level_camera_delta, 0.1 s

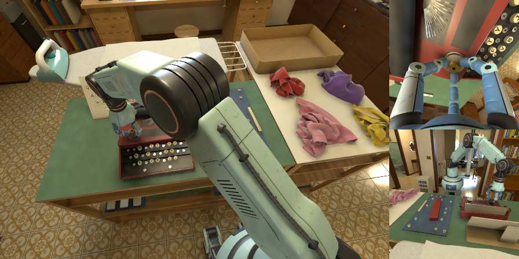R -252 589 389, 1 100 0, 0 0 -100, 28, tips 0 -22 146, 19 11 147, -19 11 146. Base. Head -8 56. Camera 1515, 0 83 56, 100 0 0

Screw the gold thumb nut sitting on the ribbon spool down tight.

R500500500500444500500t500500500i500500500m500500500 B500500500 E500499
